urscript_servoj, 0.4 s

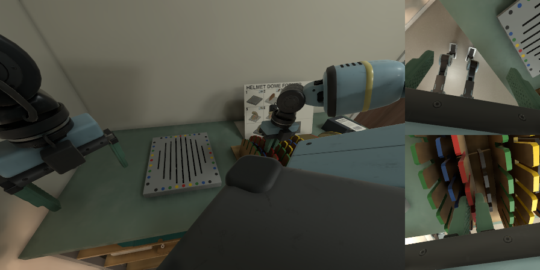R joints 73 128 -65 134 102 -65 47, 218 -516 138, -1 1 -100, -63 -78 0, 10. L joints 135 8 -85 92 -72 97 -94, 431 -30 280, 0 0 -100, 0 -100 0, 110. Torso joints 405. Base. Head -49 40. Camera 170 -64 520, 50 -57 -64, -75 -66 0
servoj([1.2671, 2.2411, -1.1338, 2.3310, 1.7871, -1.1279, 0.8171]) # right
rq_move(231) # right
servoj([2.3507, 0.1457, -1.4802, 1.6088, -1.2542, 1.6892, -1.6438]) # left
rq_move(0) # left
set_torso([0.405])
set_base([0.000, 0.000, 0.0000])
set_head([-0.8506, 0.7002])

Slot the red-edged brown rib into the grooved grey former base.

servoj([1.2719, 2.2525, -1.1142, 2.3306, 1.8084, -1.1455, 0.8082]) # right
rq_move(255) # right
servoj([2.3506, 0.1465, -1.4801, 1.6101, -1.2541, 1.6891, -1.6434]) # left
set_base([0.000, 0.000, -0.0002])
